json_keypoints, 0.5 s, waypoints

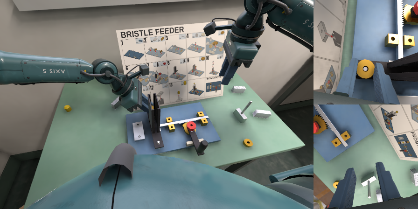R 400 -300 981, 0 0 -100, 94 -34 0, 32. L 423 -58 860, -8 -57 -82, -99 13 0, 25. Base. Head -12 50. Camera 105 -16 1257, 63 -13 -77, -21 -98 0
{"right": {"points": [400.3, -300.4, 1101.4, 375.4, -291.5, 981.5, 424.5, -309.5, 981.3]}, "left": {"points": [432.0, 10.2, 957.8, 400.1, -55.2, 859.8, 445.0, -61.2, 859.7]}, "base": [0.0, 0.0, 0.000], "head": [-0.210, 0.871]}

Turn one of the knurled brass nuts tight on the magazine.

{"right": {"points": [400.3, -300.5, 1101.5, 375.4, -291.5, 981.5, 424.5, -309.5, 981.4]}, "left": {"points": [442.4, 8.4, 957.2, 412.8, -55.0, 859.2, 431.9, -60.8, 859.2]}, "base": [-0.1, 0.0, 0.000]}
